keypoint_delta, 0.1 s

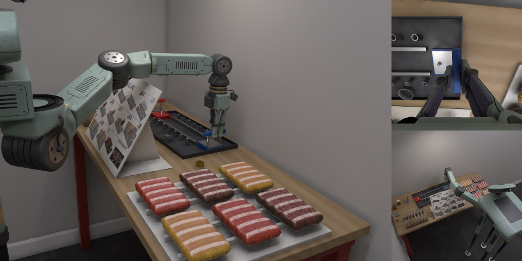R 92 436 1220, 0 100 0, 53 0 -85, 15. Base. Camera 505, 2 34 94, 100 -5 0

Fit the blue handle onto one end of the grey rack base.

R500501500489500518511500482 B500500500
